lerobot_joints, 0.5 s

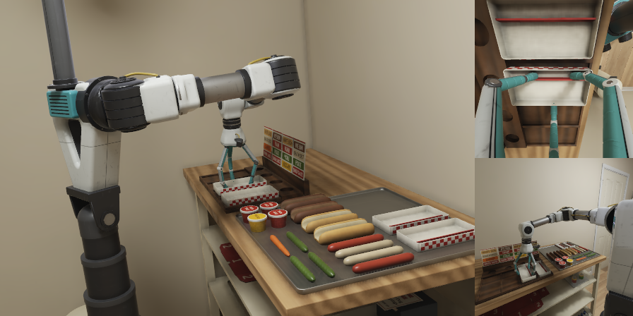R joints 96 28 -106 92 -87 72 123, 519 -14 39, 4 7 -100, -52 85 4, 82, tips 0 -46 199, 40 23 199, -44 26 200. Torso joints 387. Base. Camera -560 -1188 504, 66 71 -23, 71 -69 -10
{"j1.pos": 95.6, "j2.pos": 28.0, "j3.pos": -105.7, "j4.pos": 92.5, "j5.pos": -87.1, "j6.pos": 71.7, "j7.pos": 122.5, "grip.pos": 47, "thumb_x.pos": 0.0, "thumb_y.pos": -45.6, "thumb_z.pos": 199.3, "index_x.pos": 39.5, "index_y.pos": 22.5, "index_z.pos": 199.4, "middle_x.pos": -44.2, "middle_y.pos": 25.6, "middle_z.pos": 199.6, "t1.pos": 386.7, "forward.pos": 0.0, "left.pos": 0.0, "turn_left.pos": 0.0}

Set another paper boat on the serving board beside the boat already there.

{"j1.pos": 95.7, "j2.pos": 28.1, "j3.pos": -105.6, "j4.pos": 92.5, "j5.pos": -86.9, "j6.pos": 71.9, "j7.pos": 122.5, "grip.pos": 47, "thumb_x.pos": 0.0, "thumb_y.pos": -46.7, "thumb_z.pos": 199.4, "index_x.pos": 40.8, "index_y.pos": 23.3, "index_z.pos": 199.3, "middle_x.pos": -41.9, "middle_y.pos": 23.9, "middle_z.pos": 199.7, "t1.pos": 386.7, "forward.pos": 0.0, "left.pos": 0.1, "turn_left.pos": 0.0}
